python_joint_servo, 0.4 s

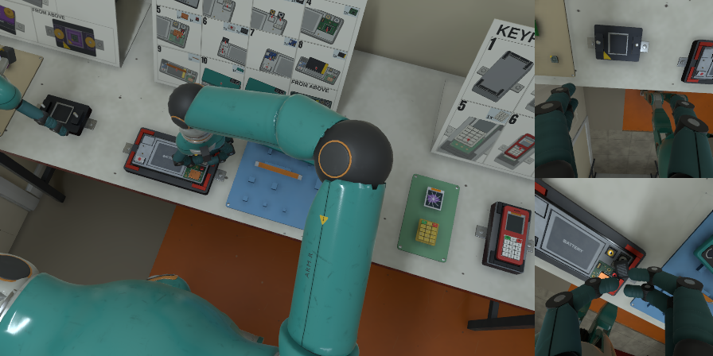R joints 147 32 -111 98 124 -59 134, 432 55 901, 0 3 -100, 58 -81 -2, 7, tips 0 -14 130, 12 13 131, -12 7 130. L joints 56 118 -20 118 -62 87 -58, 380 393 990, 1 -1 -100, 0 -100 1, 126, tips 0 75 145, 12 -74 147, -12 -74 147. Torso joints 392. Base. Camera 134 -175 1794, 31 10 -94, 29 -96 -1
right.servo_j([2.567, 0.562, -1.942, 1.716, 2.162, -1.026, 2.337])
right.gripper.move(0.007)
right.move_thumb(0.000, -0.014, 0.130)
right.move_index(0.012, 0.013, 0.131)
right.move_middle(-0.012, 0.007, 0.130)
left.servo_j([0.975, 2.068, -0.346, 2.062, -1.087, 1.523, -1.017])
left.gripper.move(0.126)
left.move_thumb(0.000, 0.075, 0.145)
left.move_index(0.012, -0.074, 0.147)
left.move_middle(-0.012, -0.074, 0.147)
torso.move(0.392)
base.move(0.000, 0.000, 0.000)

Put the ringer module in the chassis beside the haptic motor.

right.servo_j([2.490, 0.324, -1.813, 1.377, 2.154, -1.187, 1.907])
right.gripper.move(0.004)
right.move_thumb(0.000, -0.013, 0.129)
right.move_index(0.012, 0.011, 0.130)
left.servo_j([0.975, 2.069, -0.348, 2.062, -1.086, 1.520, -1.018])
